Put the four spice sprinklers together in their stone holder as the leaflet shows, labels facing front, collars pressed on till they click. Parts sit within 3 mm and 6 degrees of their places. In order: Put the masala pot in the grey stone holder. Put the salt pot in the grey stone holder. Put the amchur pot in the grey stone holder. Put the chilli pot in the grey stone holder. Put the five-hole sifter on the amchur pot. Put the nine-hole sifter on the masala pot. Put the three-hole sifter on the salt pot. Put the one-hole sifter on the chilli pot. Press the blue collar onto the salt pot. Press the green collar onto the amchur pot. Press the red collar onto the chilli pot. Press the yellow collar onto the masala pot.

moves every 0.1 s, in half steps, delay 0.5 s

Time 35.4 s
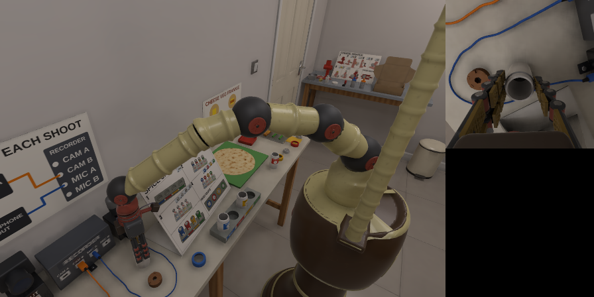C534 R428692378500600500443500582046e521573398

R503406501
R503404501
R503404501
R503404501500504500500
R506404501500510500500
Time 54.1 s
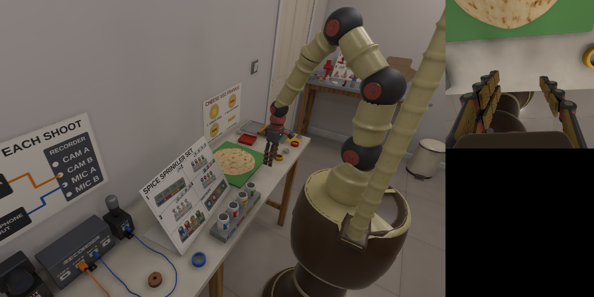C534 R566685506499600498558502582066e595526460

R571518597503500498500
R565518589
R554518575
R538518551
R525518531
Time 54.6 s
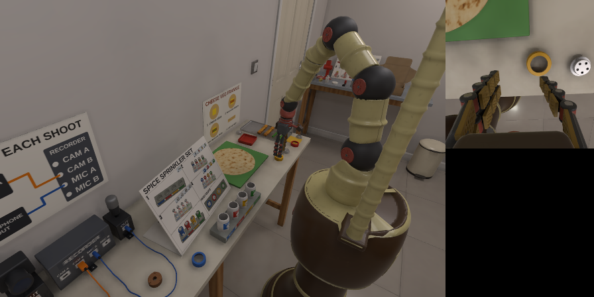C534 R584690533499600498558502582066e602534478

R512510514
R504502502
hold
hold
hold
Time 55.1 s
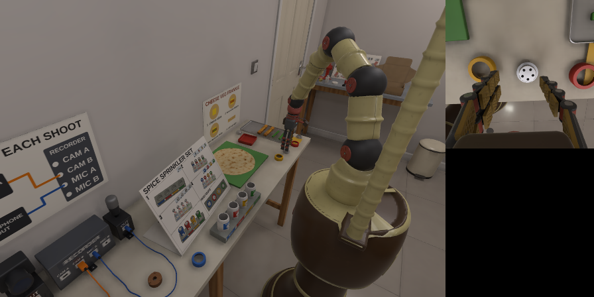C534 R599696555499600499558502582066e609543492

hold
hold
R499496496
hold
hold
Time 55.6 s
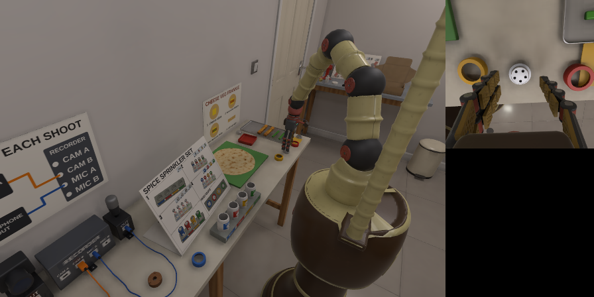C534 R601698557500600500558500582066e609545493

hold
R498510501500518500488
R495524503500534500500
R495530503500528500500
R497524499
R501510497
R501500494502500499460
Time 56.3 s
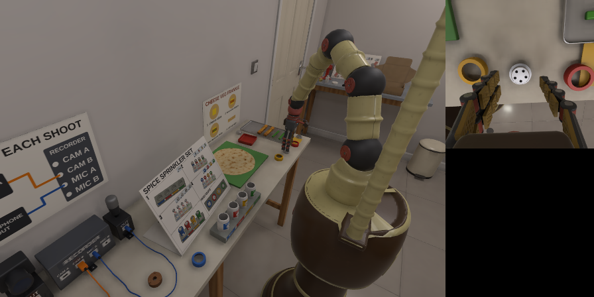C534 R600698557500600500558500582066e609545493

R502496496502500499460
R501496497500500500460
R502496499500500500460
hold
R501498497
